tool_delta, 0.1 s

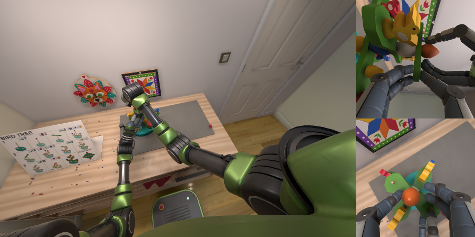R -255 572 538, 10 91 40, 98 -1 -21, 37, tips 0 -30 146, 12 24 147, -12 24 147. L -241 602 485, 33 0 94, 0 -100 0, 5, tips 0 13 145, 12 -9 145, -12 -10 146. Base. Camera 842, 0 80 60, 100 0 0

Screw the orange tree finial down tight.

R499502500533500430495t500505500i500500500m500500500 L499501502500499500495t500474486i500524487m500526484 B500500500
